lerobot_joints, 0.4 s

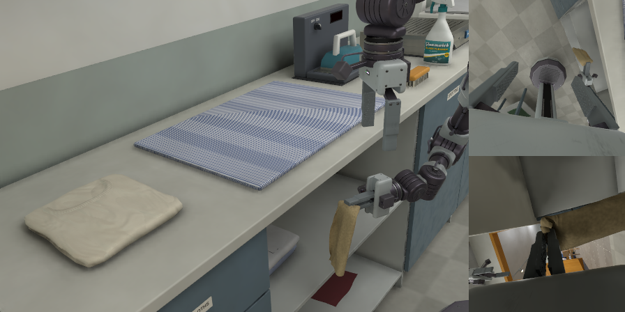R joints -4 34 -47 121 30 -9 -74, 488 -95 760, 92 38 5, 4 4 -100, 6. L joints 148 12 -132 84 -74 58 148, 503 151 1076, 0 0 -100, 0 -100 0, 104. Torso joints 563. Camera 791 920 1423, -2 -90 -43, -99 7 -8
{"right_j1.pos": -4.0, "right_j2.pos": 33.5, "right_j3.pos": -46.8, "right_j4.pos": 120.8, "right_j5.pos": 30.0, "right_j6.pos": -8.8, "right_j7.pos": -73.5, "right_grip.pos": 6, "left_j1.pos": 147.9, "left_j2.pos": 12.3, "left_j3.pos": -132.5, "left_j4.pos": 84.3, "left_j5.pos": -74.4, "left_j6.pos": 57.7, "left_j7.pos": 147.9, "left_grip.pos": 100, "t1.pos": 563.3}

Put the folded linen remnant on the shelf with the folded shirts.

{"right_j1.pos": -14.6, "right_j2.pos": 38.2, "right_j3.pos": -40.8, "right_j4.pos": 115.8, "right_j5.pos": 40.3, "right_j6.pos": 4.0, "right_j7.pos": -68.7, "right_grip.pos": 6, "left_j1.pos": 147.9, "left_j2.pos": 12.3, "left_j3.pos": -132.5, "left_j4.pos": 84.3, "left_j5.pos": -74.4, "left_j6.pos": 57.7, "left_j7.pos": 147.9, "left_grip.pos": 100, "t1.pos": 563.4}
